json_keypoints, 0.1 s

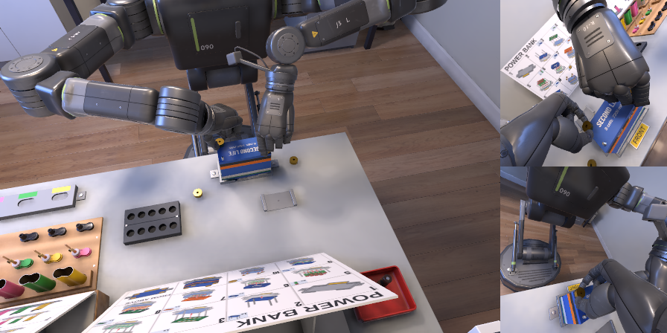R 415 -51 104, 0 0 -100, -73 68 0, 6, tips 15 32 124, 17 62 125, 7 45 63, -10 43 56, -22 42 51. L 456 54 104, 0 0 -100, -92 39 0, 7, tips 17 -31 124, 17 -61 125, 7 -45 63, -10 -43 56, -22 -42 51. Base. Camera 899 -53 669, -57 8 -82, 19 98 -3
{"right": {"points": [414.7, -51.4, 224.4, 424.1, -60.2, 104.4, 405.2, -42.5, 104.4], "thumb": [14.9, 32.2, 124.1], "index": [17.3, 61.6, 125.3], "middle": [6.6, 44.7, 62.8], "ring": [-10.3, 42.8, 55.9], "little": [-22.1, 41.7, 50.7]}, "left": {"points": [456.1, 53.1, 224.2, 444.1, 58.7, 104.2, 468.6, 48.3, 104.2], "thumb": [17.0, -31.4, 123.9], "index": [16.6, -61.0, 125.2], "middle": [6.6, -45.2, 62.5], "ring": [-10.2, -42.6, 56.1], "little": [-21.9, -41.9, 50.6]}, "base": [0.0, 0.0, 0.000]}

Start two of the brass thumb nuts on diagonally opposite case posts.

{"right": {"points": [414.7, -52.0, 223.5, 420.6, -59.9, 103.5, 409.2, -43.5, 103.5], "thumb": [14.9, 49.7, 118.0], "index": [18.7, 43.0, 118.2], "middle": [6.6, 44.8, 62.8], "ring": [-10.6, 42.3, 55.7], "little": [-21.8, 41.7, 50.6]}, "left": {"points": [456.1, 52.2, 223.4, 447.7, 57.8, 103.4, 464.0, 46.2, 103.4], "thumb": [18.9, -49.9, 117.9], "index": [18.0, -43.8, 119.1], "ring": [-10.5, -42.2, 56.0], "little": [-21.5, -41.9, 50.4]}}
